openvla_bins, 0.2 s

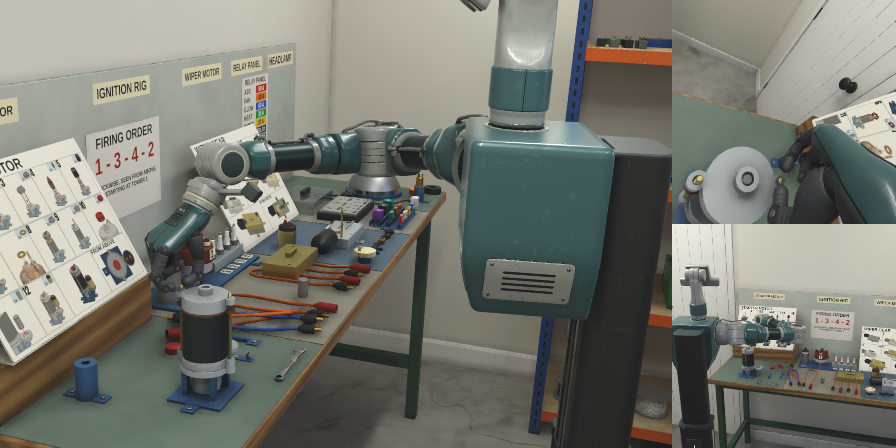R -257 108 1292, -3 96 29, -71 18 -69, 8, tips 17 29 107, 19 60 108, 7 44 64, -10 42 57, -22 41 52. Base. Camera 656, 4 -96 -28

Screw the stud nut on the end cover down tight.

128 129 127 131 62 108 21 129 131 128 128 128 128 128 127 131 128 127 130 128 128 130 128 128 128
